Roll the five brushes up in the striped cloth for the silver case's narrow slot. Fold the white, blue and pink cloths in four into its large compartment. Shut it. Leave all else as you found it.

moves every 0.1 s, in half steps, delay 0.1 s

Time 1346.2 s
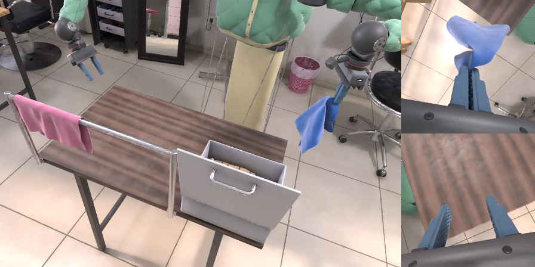C544 R407686523552580470445505417050e394592655 L625632440501600500501500600003e742579489

R513486486497496497500 L444484531500484502500
R514484488497496495500 L445488528500484502500
R514486488499494494500 L445490528500484502500
R514488488499494494500 L447492526500484502500
R514488488497496497500 L446494522500484502500
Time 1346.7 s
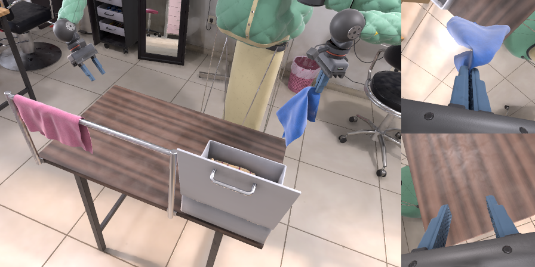C544 R410683519557577472449506414050e394593652 L610629448500600500486500599003e734579477

R514488488497496497500 L446496522500486500500
R514486488497498495500 L446496524500486500500
R513486486497498495500 L446496524500486502500
R512486489497498497500e496500478 L448494522500486502500
R509490494 L469496514
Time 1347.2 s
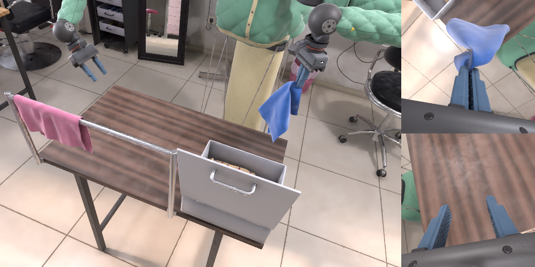C544 R414680515561574471452506413050e393594649 L595629453500600500473500596003e723579463

L489496507
hold
hold
L502498501
hold
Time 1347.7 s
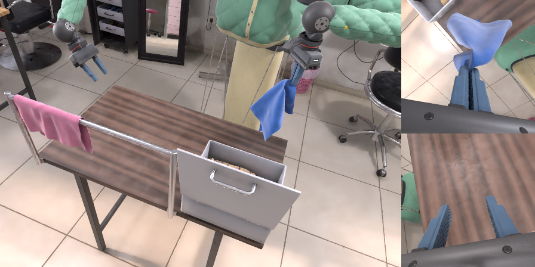C544 R414679515561573471452506412050e393593648 L592629454499600500471500596003e719579458

R500500500
hold
hold
L502496501500498500500
hold
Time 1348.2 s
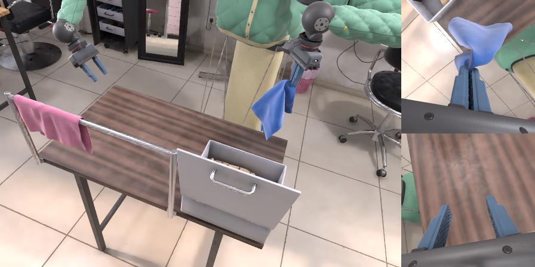C544 R414680514562573471452506412050e393593648 L592629454500600500471500596003e719579458

hold
hold
hold
hold
R507494496498500499500 L478498512500494500500
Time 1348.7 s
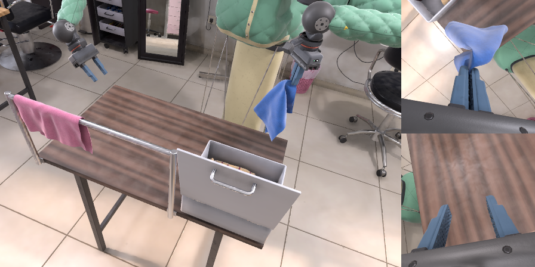C544 R414680514561573471452506412050e393593648 L592629454500600500470500595003e719579458

R512490489497498497500e498506484 L454496520500488500500e441496447
R513488486497498495500e497504480 L442496523500486498500
R513488486497498495500 L439496522500486500500
R514488488497498495500 L442498523500486502500
R515486488497496497500 L444496525500484502500
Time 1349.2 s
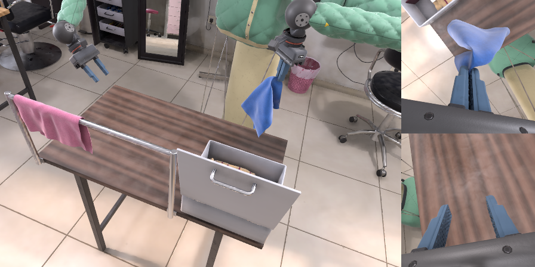C544 R417678511565570470453506412050e393594646 L580629458500600500461500592003e707579448

R515486488497498497500 L445496526500484500500
R515486488495498497500 L444496525500486500500e419496450
R515488488495498495500 L444496523500486500500e418494455
R515488488497498495500 L444496523500486500500e423494458
R515490488497498495500 L444498523500486502500
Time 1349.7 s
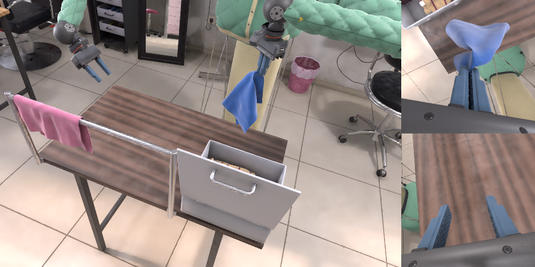C544 R420675508567567470456504411050e393594644 L566628463500600500449500586003e689577436

R517486485497498497500 L442496523499484502500
R517486485497498497500 L444496523500484500500
R517488485497498497500 L446498522500486500500
R517488487497498495500 L444498523500488502500
R517488487497498495500e498504469 L444498523500488502500
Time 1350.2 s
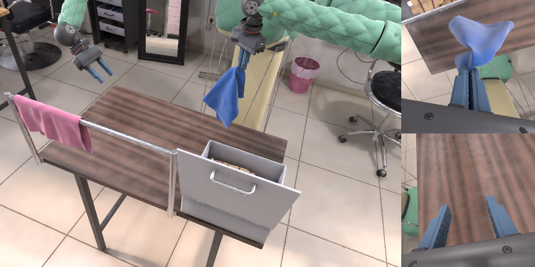C544 R424673503571564469458504410050e392596641 L549628469500600500437500578003e669577427

R515488488497498497500e499504471 L445498520500488500500
R517488485497498497500e499508471 L445498520500488500500
R517490487497498497500 L445500520500488502500
R517488487497498497500 L447500518499490502500
R517488487497498497500 L451500517498490500500
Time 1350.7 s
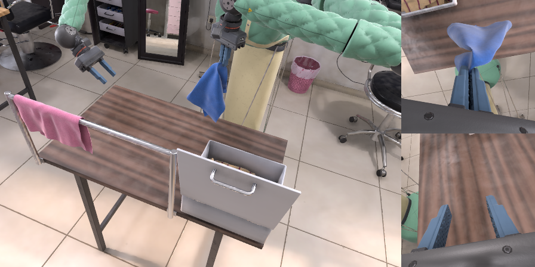C544 R428671500574560469459503409050e392597638 L535628474500600500430500572003e649577421

R517490487497498497500 L453500516500490500500
R515490488497498497500 L454500516500490502500
R516490490497498497500 L456500513500490502500
R516490490497498497500 L458500513500492502500
R516492490497498497500 L460500512500492500500
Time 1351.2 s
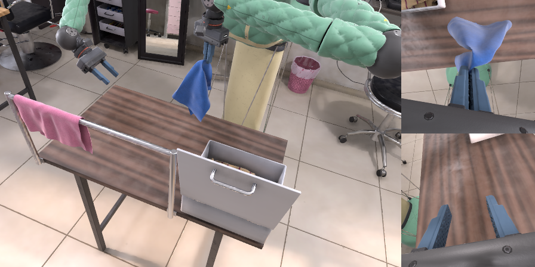C544 R432669497576557469461502408050e392598635 L520629478500600500424500564003e633577419

R514492490497498497500 L462502512500492500500e444502500
R514492490 L464502511500492500500e447500501
R512492491498500499500 L466500511500492502500e455504501
R513492493497498497500 L469500510500494502500e456508499
R513492493 L469500510498494500500e459504500
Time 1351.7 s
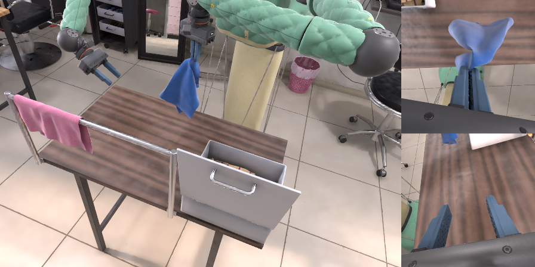C544 R434668494578554469462501407050e392600633 L510630480500600500420500560003e620577419

R513494493 L471502509498494500500
R511492493498500499500 L473500509500494500500
R511494495 L477502506500494502500
R511494493500498498500 L479500507500494502500
R511494493500498498500 L481500507500496500500
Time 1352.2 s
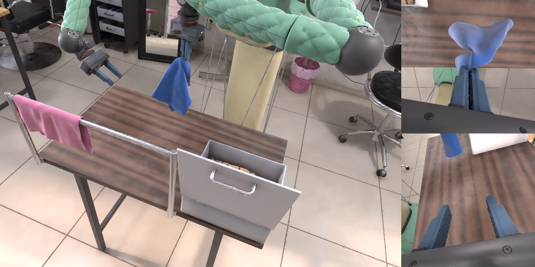C544 R437667492580552469464500407050e393600631 L501631482500600500416500555003e611577419

R509494496 L483498504500496500500
R508494498498500499500 L483498506500496500500
R508494498 L485498508500496500500
R508496498 L487500505
R507496496 L490500502500496502500
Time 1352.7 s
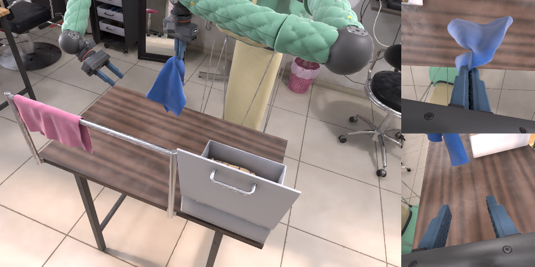C544 R438666491581550469464500407050e393601630 L496631484500600500415500552003e605578420

L492498502
R506496499
R504496501
hold
L502498501
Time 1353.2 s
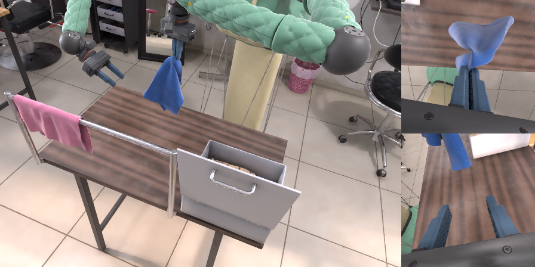C544 R439666490581550469464500407050e393601629 L494632484500600500414499551003e603578420

L502498501
hold
L504498501
R504496499
L505496503
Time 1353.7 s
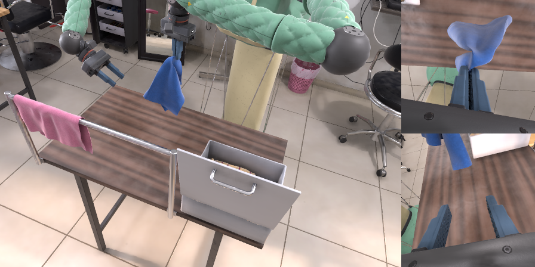C544 R439666490581550469464500407050e393601629 L494632484500600500414499551003e603578420

R504496501
L504496501
hold
hold
hold
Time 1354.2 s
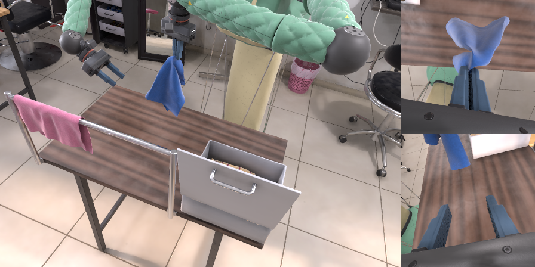C544 R439666490581550469464500407050e393601629 L494632484500600500414499551003e603578420

hold
hold
hold
hold
hold
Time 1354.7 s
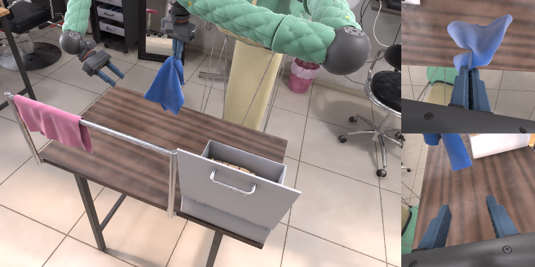C544 R439666490581550469464500407050e393601629 L494632484500600500414499551003e603578420

hold
hold
hold
hold
L501498498500504500500
L500498492500510500500
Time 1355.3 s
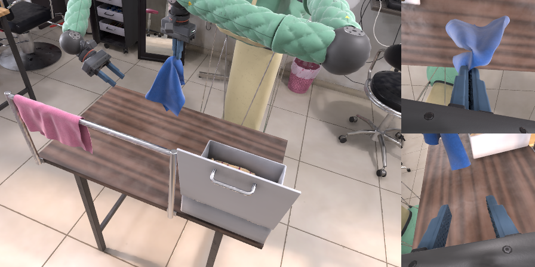C544 R439666490581550469464500407050e393601629 L494632484500600500414499551003e603578420

L499498488500516500500
L498498484498520500500
L497496482498524500500
L497496480500524500500
Re500508484 L496496478500526500500e498500500
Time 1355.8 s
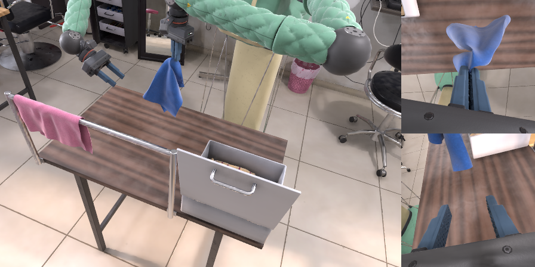C544 R439666490581550469464500407050e393601629 L493632481500600500421500562003e604578420

L496498476500528500500e498500500
L496498478500528500500
L495496479500528500500
L494496477498528500500
L496498476498528500500
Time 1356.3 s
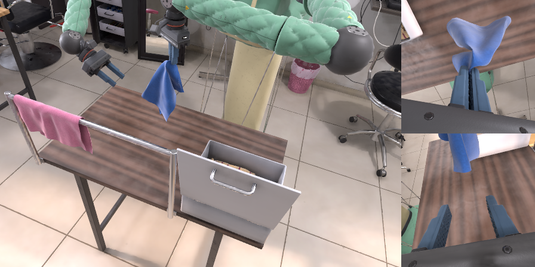C544 R439666490581550469464500407050e393601629 L491632475500600500439500579003e605578420

L496498478500528502500
L496498478500528502500
L496496478500528500500
L496496478500528500500
L497498480500526500500
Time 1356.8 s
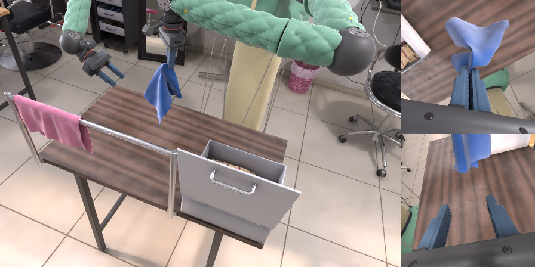C544 R439666490581550469464500407050e393601629 L489632469500600500464500593003e606578420

L497498482500522500500
L498498486500520500500e492502500
L499496488500516500500e490500502
L499496490498512500500e492504500
L500498494500510500500e492508500
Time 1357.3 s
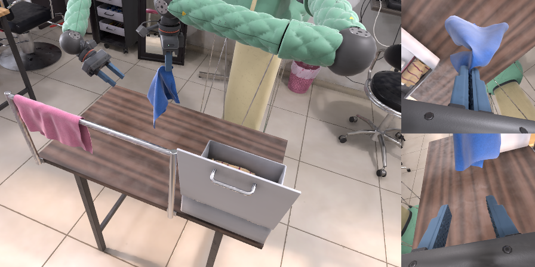C544 R439666490581550469464500407050e393601629 L488632464500600500483500599003e606578420

L501496498e492506500
Le490506502
hold
hold
hold
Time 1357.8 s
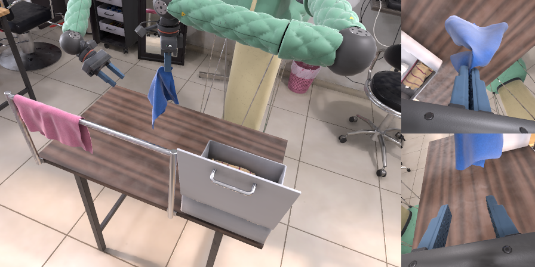C544 R439666490581550469464500407050e393602629 L487632463500600500487500599003e606578420

hold
hold
hold
R517498494499494496500e502510467
R531500486499490494500e503516454
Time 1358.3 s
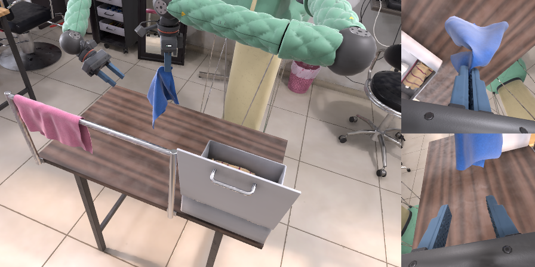C544 R439666490581550469465500407050e392601629 L487632463500600500487500599003e606578420

R544502478498488492500e504522443
R552502476498486492500
R556502475498482492500
R556504475498482490500
R554504478498484490500
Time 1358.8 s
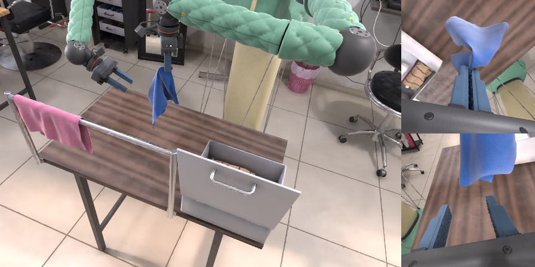C544 R451667484588543480478500403050e394606618 L487632463500600500487500599003e606578420

R550502479496486493500e519552444 L502498501
R539500484499488494500
R530502488499492494500
R515498494
R508496500500498500500
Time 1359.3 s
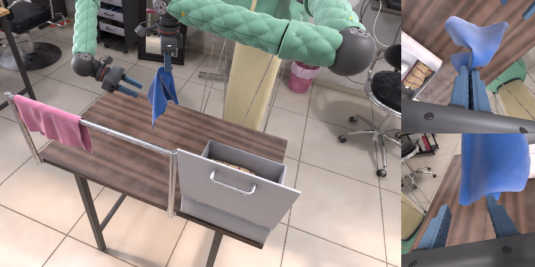C544 R461668480592537489488500401050e397614609 L487632463500600500487500599003e606578420

hold
hold
R510502498
R520504497
R528508497
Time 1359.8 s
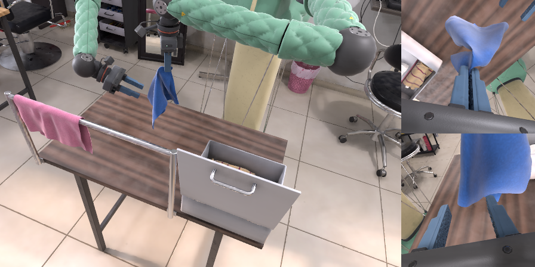C544 R462668480592537489488500401050e397615608 L487632463500600500487500599003e606578420

R531508498
R531508498
R528508497
R524506498e507510478
R520504499e505506480
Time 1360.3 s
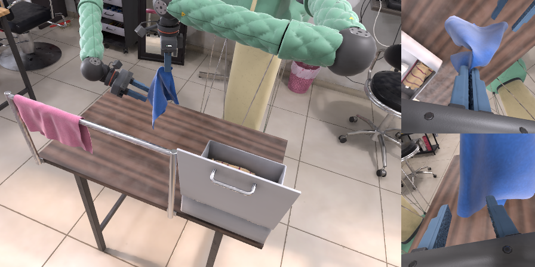C544 R469672479592537489489500401050e398617606 L487632463500600500487500599003e606578420

R512500499
hold
hold
R502498501500500500495
hold
hold
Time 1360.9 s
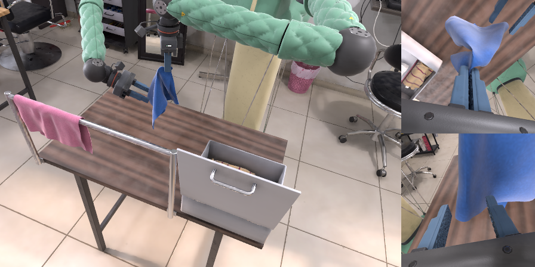C544 R471672479592537489488500401050e398617605 L487632463500600500487500599003e606578420

R504496499500500500495
hold
R502496501500500500495
R502496501
R502498501500500500495
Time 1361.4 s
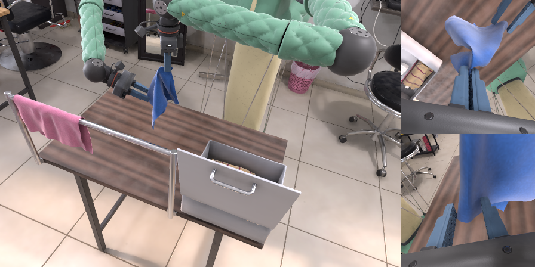C544 R471672479592537489488500401035e398618605 L487632463500600500487500599003e606578420

hold
R504498499500500502495
R504496499
R504496501500500500495
R502496501
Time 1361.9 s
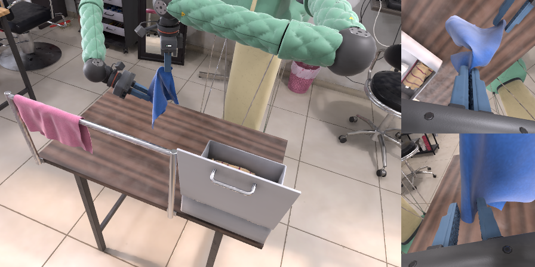C544 R471672478592537489488500401020e398617605 L487632463500600500487500599003e606578420

R502496501498500500495
hold
R502498501500500500495
hold
R504498499500500500497
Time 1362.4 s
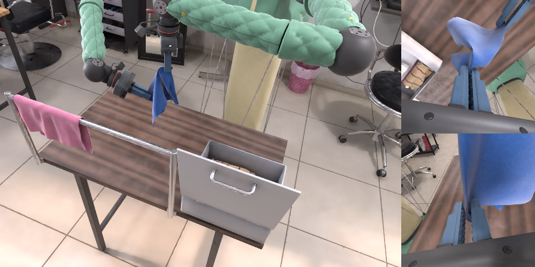C544 R471672479592537489488499401010e398618605 L487632463500600500487500599003e606578420

hold
R502496501500500500497
R502496501
hold
hold
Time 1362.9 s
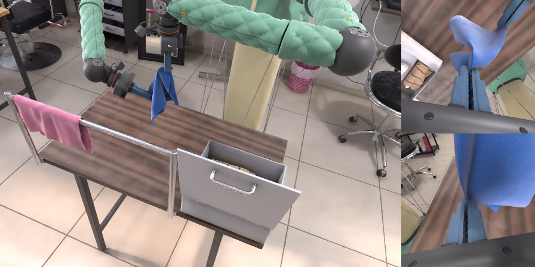C544 R471672479592537489488499401002e398618605 L487632463500600500487500599003e606578420

hold
R502498500500500502505
hold
hold
hold
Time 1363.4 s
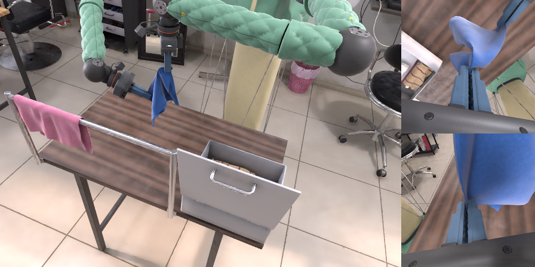C544 R471672478592537489488500401003e398618605 L487632463500600500487500599003e606578420

hold
hold
hold
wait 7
R494496501500500502500 L498498500499502502500
R483496504500502506500 L492502500
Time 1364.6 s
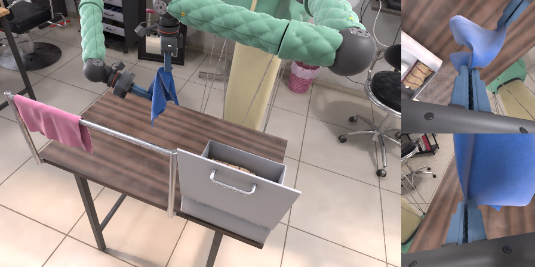C544 R471672478592537489488500401003e398618605 L487632463500600500487500599003e606578420

R472496505501502510500e497484495 L486504502500504500500
R466496505501502512500e495480497 L482506503500506500500
R458494505502504514500e495480497 L478506502498506500500
R452494504502504516500e494478501 L473510501498508500500
R448494505501504518500e494474500 L469510500498508500500
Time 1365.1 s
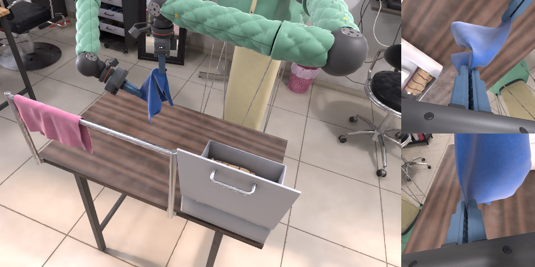C544 R461672479588546487486499401003e396613608 L482634463500600499491501600003e602579420

R444494506501504520500e494474500 L469512500499508502500
R439494505502506522500e494472500 L465512501497510503500
R437494504504506522500e495472497 L465514501497510503500
R439494505502504522500e496474493 L465514501498510500500
R441494505502504522500 L465516499498510500500
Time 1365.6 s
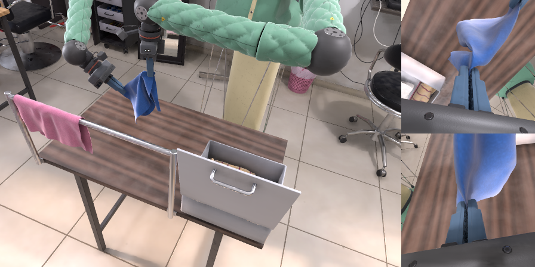C544 R445671480577562484482498402003e394604611 L472638463499600497500503600003e593580422

R445494502502506522500 L465516499498510500500
R447492501502506522500 L467514498496510501500
R447494501504506522500 L467516498497510503500
R447494501504506522500e498476486 L465518499497510503500
R447496501502506522500e498476486 L465518499496510501500
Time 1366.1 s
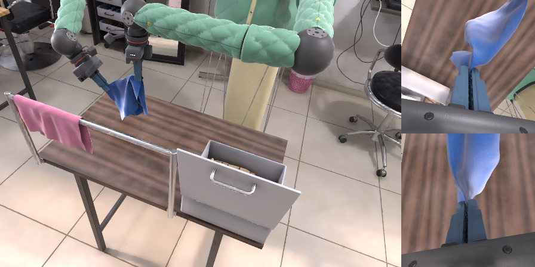C544 R429670481563576482478495403003e392597614 L462643462498600495509505599003e584583424

R448494499502506522500 L467516498494510501500
R448494499502506522500 L467518498494508501500
R448492499502506522500 L465518499496508501500
R451494500502506522500 L465518501496510501500
R452494500502506522500 L467518498497510503500e461508516
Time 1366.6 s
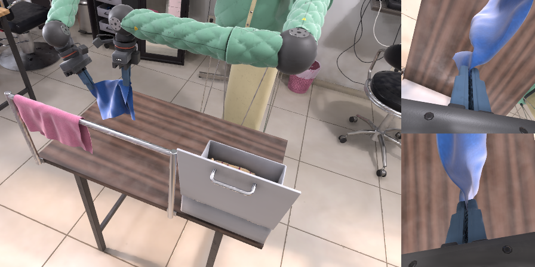C544 R414670480546587480474492404003e392590615 L452649461498600492517508598003e575585428

R452494498502508522500e500480477 L467518498495510503500e455512520
R450492498502508522500e502478477 L467516498494510501500e455514520
R452490498504506522500 L468518502496508501500e456516522
R452496500504506522500 L468520502496508501500
R452492498504506522500 L466518503496508501500
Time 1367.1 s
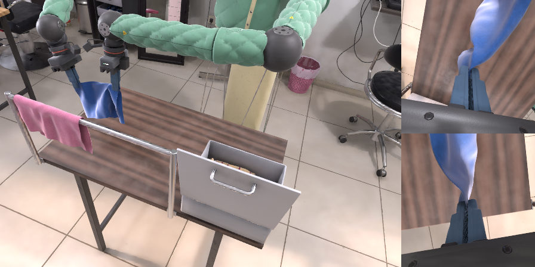C544 R401669480527594480470488405003e391583614 L442655461496599488525512596003e567586431

R452490500504506522500 L466516503496508501500
R457492501503506520500 L469516502497506503500
R463494499503506518500 L474516503497504503500
R467492498503506518500 L478514504498504500500
R471492499502506516500 L478510504498506500500
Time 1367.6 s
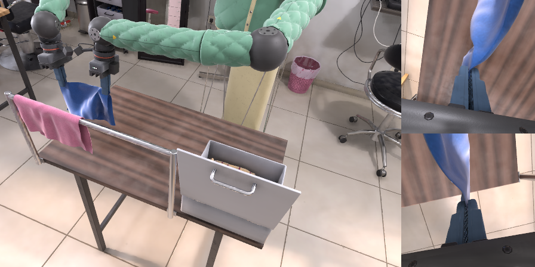C544 R388668479509598481467485407003e391580613 L433660462495599486530515594003e559589435

R473492499502504514500 L480510501496506501500
R477494500501504512500e503498472 L484508502
R481492499502504510500e504496474 L486506503498502500500
R484492500502502510500e503500472 L490504502498502500500
R488494501502502508500 L492504502498504500500
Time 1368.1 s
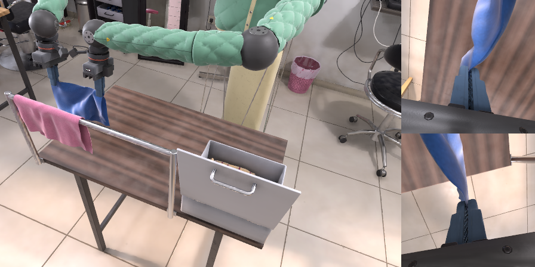C544 R381667479498598483466483408003e392577611 L428663462494599484533517593003e554590438

R492496502501502506500 L494502501
R496496501
hold
L502496501
hold
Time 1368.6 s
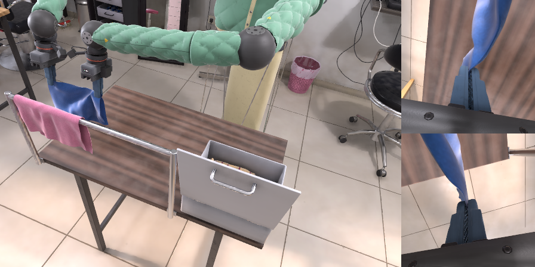C544 R379667479494598484465483408003e392576610 L426664462494598484535517592003e552591439

hold
hold
R504496501
hold
hold
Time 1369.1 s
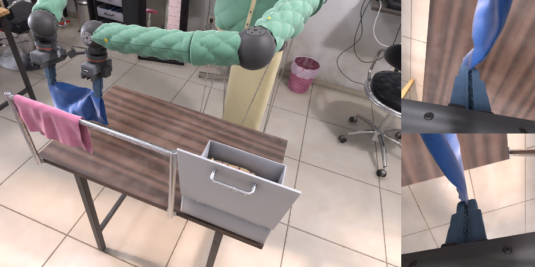C544 R379667479494598484465483408003e392576610 L426664462494598484535517592003e552591440

hold
hold
hold
hold
hold
R502502500 L503504497
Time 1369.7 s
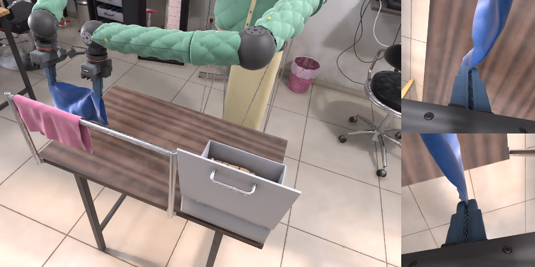C544 R379667479494598484465483408003e392576610 L426664462494598484535517592003e552591440

R501508496 L502510493
R500516494 L502516491
R499518494 L502520491
R499522494 L502524491e485518512
R499526494498502500500 L502526491
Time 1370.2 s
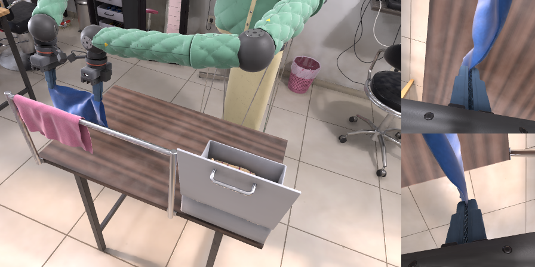C544 R379670478494599484465483408003e392578608 L426667461494598484535517592003e552593440

R501532496 L500530494
R502536500498500500500 L503538497
R505540503497500503500e504524476 L505540503498500500500
R506542509495500503500 L506542507
R508538515493500504500 L507540513497500503500
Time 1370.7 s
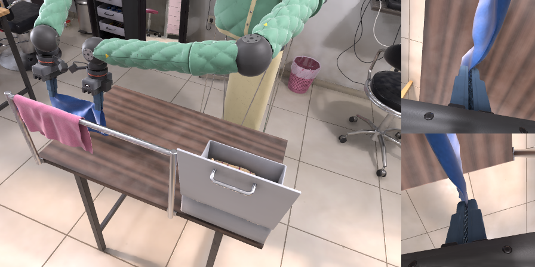C544 R378679477494598483465482408003e392582606 L426677459494598484535517592003e551597441

R509534520492500502500 L511538518497500503500
R513526528490500502500 L513530526497500503500
R517524535491500504500 L517526533496500501500
R516520539491500504500 L518522539494500501500
R518518539489500505500 L517520541e485516512
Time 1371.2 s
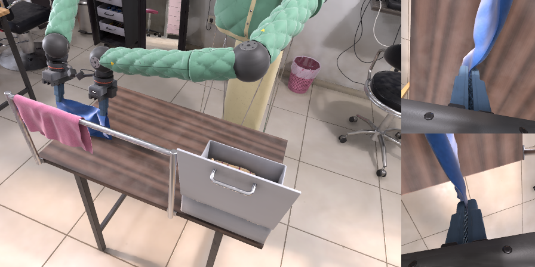C544 R380690483491596475466474410003e392586614 L428688465493598481534521592003e551603442

R518518539488500503500e499516527 L516520539496500501500
R518518537488500503500 L518518537494502501500
R517514535489500505500 L518514539495502503500
R518516539489500505500 L518516539495500503500
R518514539487500505500 L519518541
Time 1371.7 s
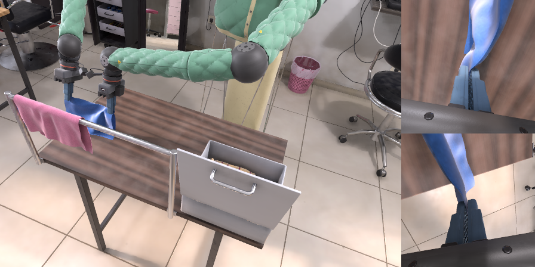C544 R384695493487593466467463413003e391588626 L432694475491597476534526590003e551605443

R516514539487500505500 L517518541496500501500
R518516539487500505500 L517518541496500501500
R518514539487500505500 L516516539496500501500e483512515
R518514539487500505500 L518518539496500501500
R518514537485500506500 L518518537496500501500
